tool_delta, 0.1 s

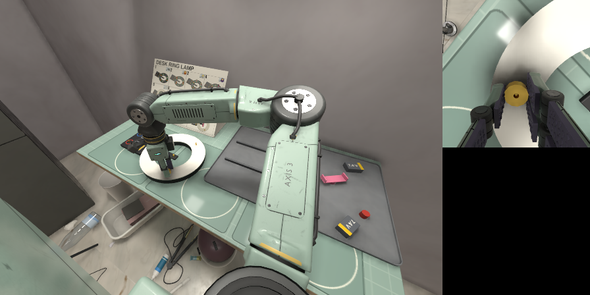R -198 473 391, 0 100 0, -25 0 97, 22. Base. Head 28 43. Camera 521, 0 68 73, 100 0 0

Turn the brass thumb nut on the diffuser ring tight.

R499500501500500513490 B500500500
